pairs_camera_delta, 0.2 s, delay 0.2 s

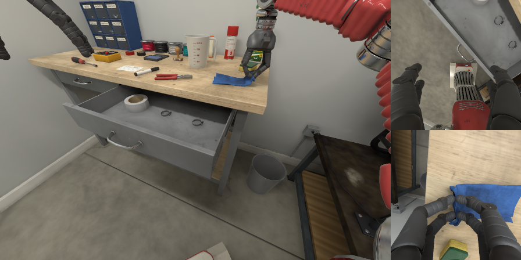R 235 -232 552, 0 75 66, -99 -11 13, 0, tips 19 -9 144, 18 7 143, -18 7 143, -18 -8 143. L -305 -159 267, 0 75 66, 93 -24 27, 126, tips 18 74 147, 18 -74 147, -18 -74 147, -18 74 147. Camera 1129, 0 -75 -66

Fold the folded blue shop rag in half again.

R: position x=-55 y=-24 z=-3 rotation rx=+0.1 ry=+3.2 rz=+2.8 thumb thumb_x=+0 thumb_y=+23 thumb_z=-14 index index_x=+0 index_y=-31 index_z=-21 middle middle_x=+0 middle_y=-32 middle_z=-21 ring ring_x=+0 ring_y=+32 ring_z=-21 | L: position x=+0 y=+0 z=+1
